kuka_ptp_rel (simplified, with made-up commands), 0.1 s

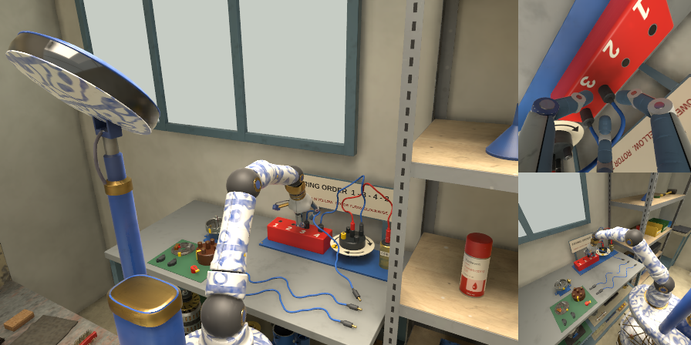R joints -20 36 -17 77 15 41 -9, 706 101 128, 46 6 -89, 88 13 46, 36, tips 0 -26 147, 22 13 147, -22 14 146. Torso joints 479. Base. Camera -582 -553 879, 78 52 -36, 53 -84 -5

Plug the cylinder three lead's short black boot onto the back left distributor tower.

PTP_REL {A1 0.24, A2 -1.95, A3 -0.43, A4 -0.78, A5 -1.10, A6 4.35, A7 -0.40}
GRIP(26.3)
SET_thumb({thumb_x 0.0, thumb_y 0.2, thumb_z -1.8})
SET_index({index_x -1.6, index_y -1.1, index_z -1.8})
SET_middle({middle_x 1.9, middle_y -1.4, middle_z -2.2})
